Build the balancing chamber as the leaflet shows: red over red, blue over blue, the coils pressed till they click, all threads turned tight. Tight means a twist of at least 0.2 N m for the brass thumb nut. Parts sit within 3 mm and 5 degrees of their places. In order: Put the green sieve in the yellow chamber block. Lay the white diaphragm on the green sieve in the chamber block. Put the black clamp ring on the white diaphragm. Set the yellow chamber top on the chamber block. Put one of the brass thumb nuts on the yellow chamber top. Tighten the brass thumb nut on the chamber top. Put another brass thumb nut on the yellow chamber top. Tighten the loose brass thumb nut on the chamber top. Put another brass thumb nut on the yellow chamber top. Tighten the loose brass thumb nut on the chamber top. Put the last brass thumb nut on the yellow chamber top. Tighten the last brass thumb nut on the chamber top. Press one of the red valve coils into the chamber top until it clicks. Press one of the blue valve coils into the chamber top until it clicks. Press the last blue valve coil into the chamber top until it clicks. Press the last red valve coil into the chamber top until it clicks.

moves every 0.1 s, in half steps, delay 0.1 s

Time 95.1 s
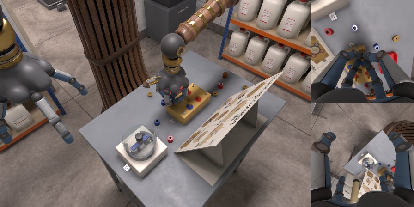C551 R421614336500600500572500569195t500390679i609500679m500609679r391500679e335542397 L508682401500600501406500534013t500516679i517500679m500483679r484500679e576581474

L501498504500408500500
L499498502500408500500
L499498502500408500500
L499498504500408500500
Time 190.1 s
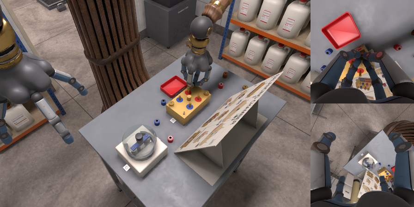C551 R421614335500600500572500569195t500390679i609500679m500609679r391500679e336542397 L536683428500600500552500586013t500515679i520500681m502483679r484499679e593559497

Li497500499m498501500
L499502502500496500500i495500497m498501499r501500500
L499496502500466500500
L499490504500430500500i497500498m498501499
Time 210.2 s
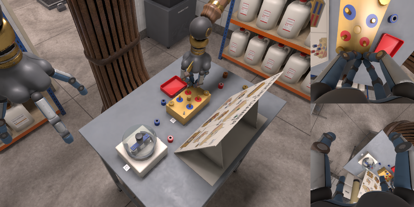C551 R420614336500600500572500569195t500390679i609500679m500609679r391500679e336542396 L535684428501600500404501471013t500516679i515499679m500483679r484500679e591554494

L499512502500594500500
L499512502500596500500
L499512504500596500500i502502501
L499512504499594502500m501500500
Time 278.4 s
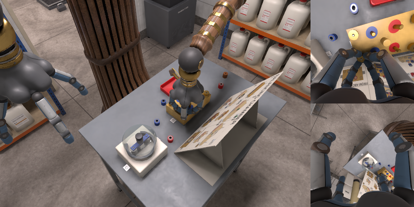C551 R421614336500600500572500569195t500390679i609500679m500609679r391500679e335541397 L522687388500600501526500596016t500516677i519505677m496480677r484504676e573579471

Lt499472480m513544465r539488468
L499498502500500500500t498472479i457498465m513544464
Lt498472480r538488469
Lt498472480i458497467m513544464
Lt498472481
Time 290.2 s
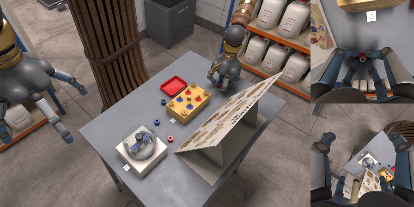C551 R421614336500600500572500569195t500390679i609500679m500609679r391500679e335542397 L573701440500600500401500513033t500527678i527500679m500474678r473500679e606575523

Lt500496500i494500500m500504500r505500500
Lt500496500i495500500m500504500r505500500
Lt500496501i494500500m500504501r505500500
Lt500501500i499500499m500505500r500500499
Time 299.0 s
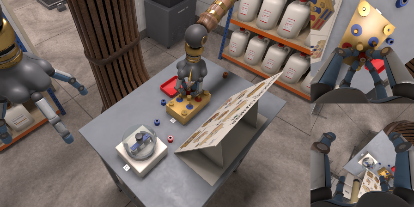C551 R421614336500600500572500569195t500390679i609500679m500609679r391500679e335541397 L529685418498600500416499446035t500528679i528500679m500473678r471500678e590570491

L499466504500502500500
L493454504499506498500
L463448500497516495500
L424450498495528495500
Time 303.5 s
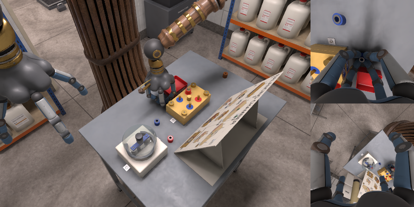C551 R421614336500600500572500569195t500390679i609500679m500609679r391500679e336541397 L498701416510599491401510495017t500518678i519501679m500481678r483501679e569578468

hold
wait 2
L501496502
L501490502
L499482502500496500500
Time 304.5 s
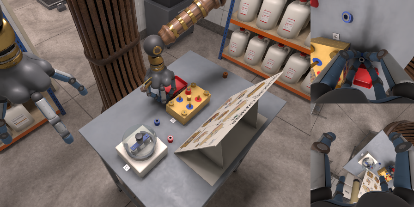C551 R420614336500600500572500569195t500390679i609500679m500609679r391500679e336541397 L498695416510599492403507477017t500517678i519501679m500481678r483501679e571576469

L509442498502400509500
L511444497502398507500
L517446492505396505500
L526452489505396505500
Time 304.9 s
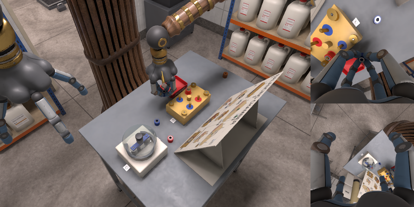C551 R421614336500600500572500569195t500390679i609500679m500609679r391500679e336541397 L500683415506600499445502417017t500517678i519501679m500481678r483501679e575574473

L535464485506398502500r530497480
L545476481506398500500
L548488478507398498500
L550498478509400496500
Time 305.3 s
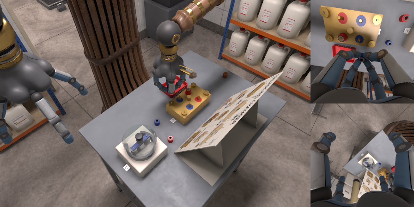C551 R421614336500600500572500569195t500390679i609500679m500609679r391500679e336541397 L507675412502600506521506402017t500517678i519501679m500481678r483501679e578572476

L542504483509416496500
L532506488507434496500
L519506493504456495500
L509506498501474496500
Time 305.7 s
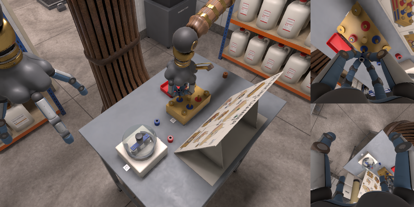C551 R421614336500600500572500569195t500390679i609500679m500609679r391500679e335541397 L517675407497599513577510437017t500517678i519501679m500481678r483501679e579574477

L504504501501486498500
hold
hold
hold
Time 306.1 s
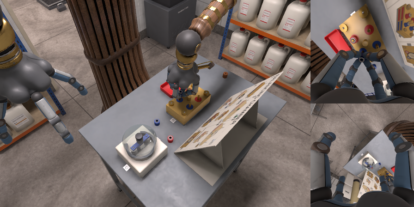C551 R420614336500600500572500569195t500390679i609500679m500609679r391500679e335541397 L518677407497599514585510448017t500517678i519501679m500481678r483501679e579574477

hold
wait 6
L499498504498500501500
L498502508494500500500
L498506508492500500500
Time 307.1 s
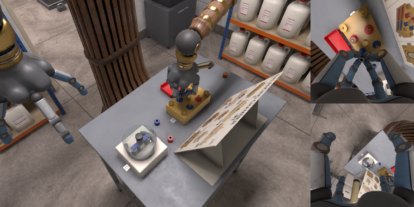C551 R421614336500600500572500569195t500390679i609500679m500609679r391500679e335541397 L518677407497599513584509447017t500517678i519501679m500481678r483501679e579574478

L498508506
L501510504
L499510504
L499508502
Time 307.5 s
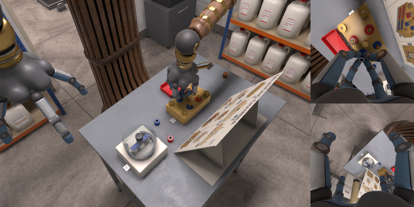C551 R421614336500600500572500569195t500390679i609500679m500609679r391500679e335541397 L518679407497599510584508447017t500517678i519501679m500481678r483501679e581575479

L499506502
L499506502
L501508502i469497480m500528482r530496480
L501510502
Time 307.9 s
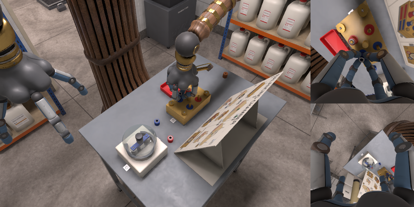C551 R421614336500600500572500569195t500390679i609500679m500609679r391500679e335541397 L518681407497599510584508447017t500517678i519501679m500481678r483501679e580576479

L499508504
L499506504
hold
hold
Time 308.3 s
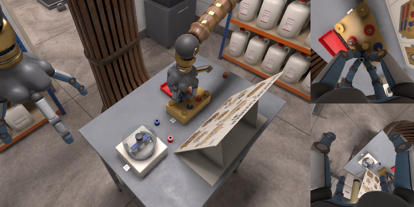C551 R421614336500600500572500569195t500390679i609500679m500609679r391500679e335541397 L518683407497599510584508447017t500517677i519500679m500481679r483500679e580577479

hold
L499504502i468498479m500530481r531497479
L499512502t500482489i467498478m500531480r532497478
L499514502
L499512502
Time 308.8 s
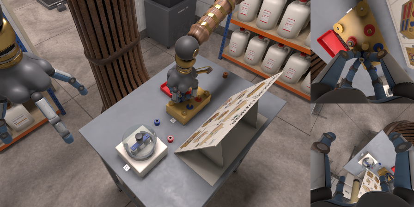C551 R421614336500600500572500569195t500390679i609500679m500609679r391500679e335541397 L518685407497599510584508447017t500517677i519500679m500481679r483500679e580578478

L501514504
L501518504
L501520504t500481488i467500478m500531479r532500478
L501524504
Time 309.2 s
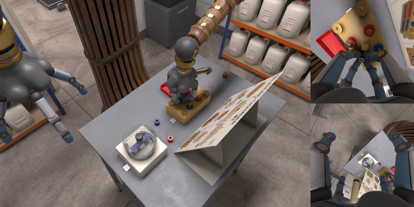C551 R420613336500600500572500569195t500390679i609500679m500609679r391500679e336541397 L518685407497599510584508447016t500517677i519500679m500481678r483500679e580579478

hold
hold
L499510502
L499498502
L501498502
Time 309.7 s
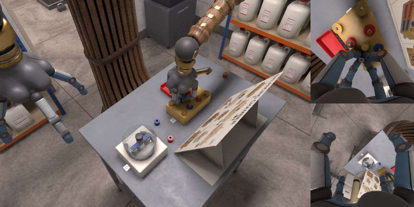C551 R420614336500600500572500569195t500390679i609500679m500609679r391500679e336542396 L518686407497599510584508447016t500517677i519500679m500481678r483500678e580579478

hold
hold
L499498502
Lt500486492i474500485m500524486r525500485
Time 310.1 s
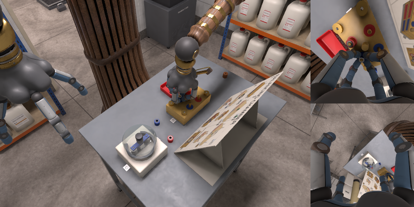C551 R421614336500600500572500569195t500390679i609500679m500609679r391500679e336541397 L518685407497599510584508447016t500517677i519500679m500481678r483501679e580579478

Lt500495498i491500496m500509496r509500496
Lt500501500i501500500m500499500r499500500
hold
Lt500501499i501500499m500499499r499500499
Lt500502499i501500499m500499499r498500499
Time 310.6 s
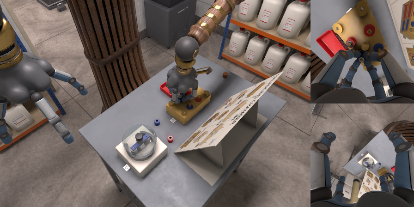C551 R421614336500600500572500569195t500390679i609500679m500609679r391500679e336541397 L518685407497599510584508447021t500519678i521500680m500479679r481501679e580579478

Lt500506499i506500499m500495499r493500499
Lt500508501i507500499m500493500r491500500
Lt500505502r493500501
Li502500501m500498501r497500501
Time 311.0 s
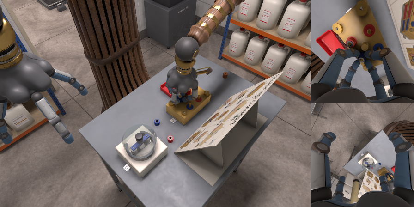C551 R421614336500600500572500569195t500390679i609500679m500609679r391500679e335541397 L518685407497599510584508447027t500523677i524500679m500476678r477501678e580579478

Lt500501500
L501492504t500501500i499500500
L501484504
L499470502
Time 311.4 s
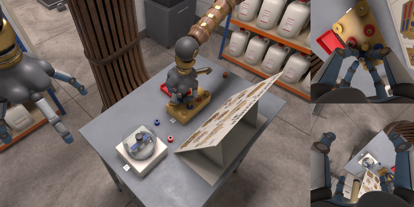C551 R421614336500600500572500569195t500390679i609500679m500609679r391500679e335541397 L518685407497599510584508447035t500527679i528500679m500472679r473501679e580579478

L492460498498508501500
L465466476495530503500
L434476453493552502500
L419490442494562500500
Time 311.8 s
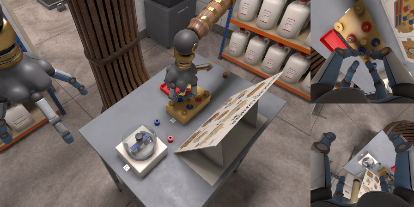C551 R421613336500600500572500569195t500390679i609500679m500609679r391500679e335541397 L515678405497600508578507438035t500527679i527500679m500473679r473501679e579575477

L417502440494564500500
L424524444491562502500
L438546454491560502500
L460558472492552500500
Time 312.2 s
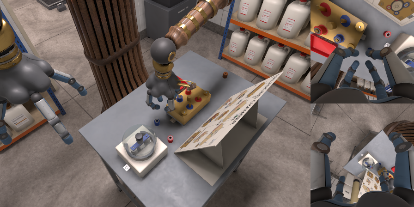C551 R420614335500600500572500569195t500390679i609500679m500609679r391500679e336541397 L499678392499600505545505411035t500527679i527500679m500473679r473501679e563578464

L480556488492542500500
L492544498494528500500
L499528502496516499500
L499512504498508499500
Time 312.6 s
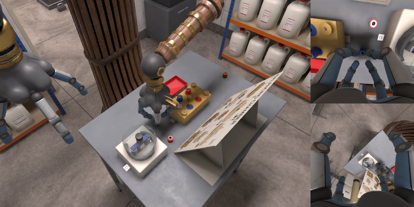C551 R421614336500600500572500569195t500390679i609500679m500609679r391500679e336541397 L491691386500600501508501400035t500527679i527500679m500473679r473501679e556585460

hold
L501498502
hold
hold
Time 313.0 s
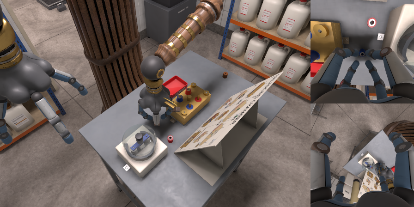C551 R420614336500600500572500569195t500390679i609500679m500609679r391500679e336541397 L491693386500600500504500400035t500527679i527500679m500473679r473501679e556586459

hold
hold
L499510504
L499524504
L499530502
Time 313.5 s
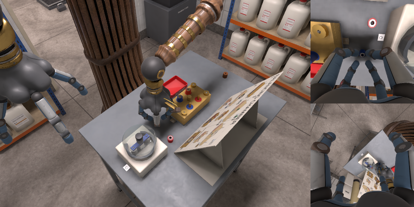C551 R421614336500600500572500569195t500390679i609500679m500609679r391500679e336541397 L491694386500600500505500400035t500527679i527500679m500473679r473501679e556586460

L501528502
L499522504
L499512504
hold
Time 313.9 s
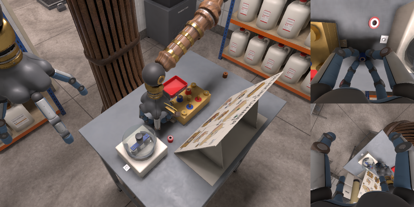C551 R421614336500600500572500569195t500390679i609500679m500609679r391500679e336541397 L491700386500600501505501400035t500527679i527500679m500473679r473501679e555590459

hold
L499498502
hold
Lt500497500i498500500m500503500r503499500
Lt500495500i496500500m500505500r506499500
Lt500495500i496500500m500505500
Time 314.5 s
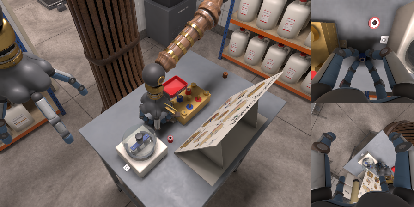C551 R421614336500600500572500569195t500390679i609500679m500609679r391500679e336541397 L491701386500600500505500400034t500527679i527500679m500473679r473500679e554591459

Lt500495500i495500500m500505500r506500500
Lt500495500i495500500m500505500r506500500
Lt500495500i495500500m500505500r506500500
Lt500499500i499500500m500502500r502500499
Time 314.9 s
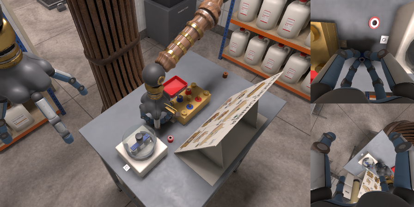C551 R421614336500600500572500569195t500390679i609500679m500609679r391500679e336541397 L491701386500600500505500400022t500520679i522500679m500479680r480500680e554591459

Lt500493496i489500494m500512494r512501493
Lt500485491i478500487m499522486r523501486
Lt500480487i471499481m499529480r529501480
Li473499482m499528482r528501482
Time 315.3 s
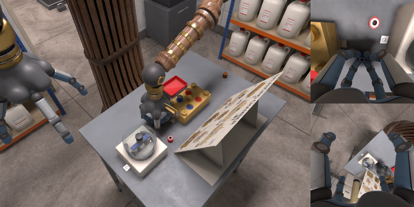C551 R421614336500600500572500569195t500390679i609500679m500609679r391500679e336541397 L491701386500600500505500400018t500519679i520501678m501481678r482499679e554591459

Lm498526483
Lt500482489i473498483
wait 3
Li473497483m497527483r526503483
L499490504
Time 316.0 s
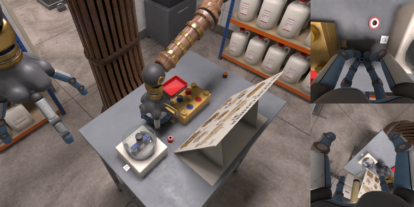C551 R421614336500600500572500569195t500390679i609500679m500609679r391500679e336541397 L491701386500600500505500400017t500518678i519501678m502481678r483499678e554591459

L499480504
L501460502500494500500
L505438504500486500500
L519414507500478500500
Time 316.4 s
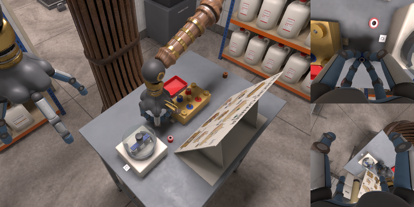C551 R421614336500600500572500569195t500390679i609500679m500609679r391500679e336541397 L491696386500600500506500400017t500518678i519501678m501481678r483499678e556588459

L537402515500472500500
L563414522500468500500
L587440530502468501500
L601468532502470501500
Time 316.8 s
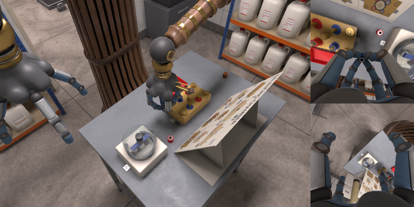C551 R420614336500600500572500569195t500390679i609500679m500609679r391500679e336541397 L502676389501600500530499404017t500518678i519501678m501481678r483499678e565576465

L605490533502470501500
L591504532502474501500
L570508524500480500500i473497483m496527483r526504483
L543510516501486498500
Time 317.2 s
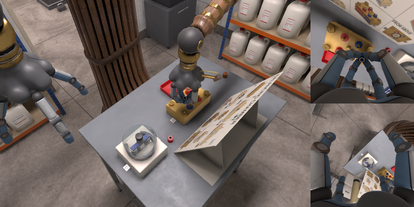C551 R421614336500600500572500569195t500390679i609500679m500609679r391500679e335541397 L523674396500600500549500413017t500518678i519501678m501481678r483499678e579573477

L524512511501492498500
hold
L503500503
hold
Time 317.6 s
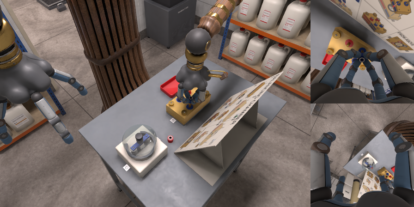C551 R420614336500600500572500569195t500390679i609500679m500609679r391500679e335541397 L528676397500600500554500416017t500518678i519501678m501482678r483500678e582573481

hold
hold
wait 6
L499500504
L498504501
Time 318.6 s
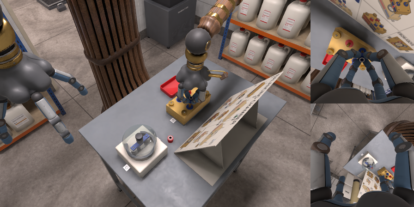C551 R421614336500600500572500569195t500390679i609500679m500609679r391500679e335541397 L528676397500600500554500416017t500518678i519501678m501482678r483500678e582573481

L498508501
L499510502
L501510502
L501508502
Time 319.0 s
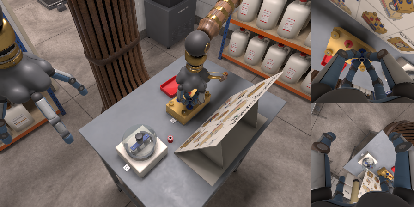C551 R421614336500600500572500569195t500390679i609500679m500609679r391500679e335541397 L528678397500600500554500416017t500518678i519501678m501482678r483500678e582574480

L499508502
L499508504
L499508504
L499508502
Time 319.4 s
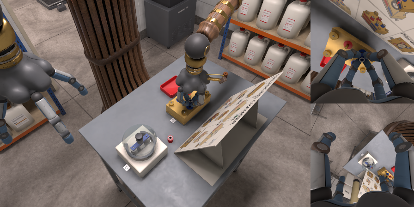C551 R421614336500600500572500569195t500390679i609500679m500609679r391500679e335541397 L528681397500600501554500416017t500518678i519501678m501482678r483500678e581576480

L499508502t501482489i473496483
L499508502
L499506504
L499502504
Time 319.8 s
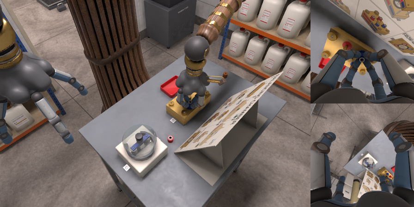C551 R421614336500600500572500569195t500390679i609500679m500609679r391500679e335541397 L528683397500600500554500416017t500518678i519500678m500481678r483500678e581577479

hold
hold
L499504504t501480488i471497481m496529481r528504482
L501512504
L499514502
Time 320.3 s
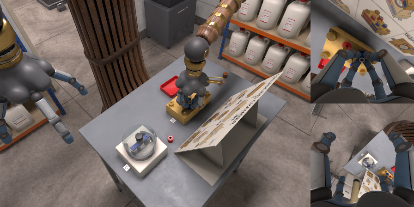C551 R421614336500600500572500569195t500390679i609500679m500609679r391500679e335541397 L528684397501600500554500416017t500518678i519500678m500482678r482500678e581578479

L499512502
L499514504
L499518504
L499522502i471500481m500529480r530500479
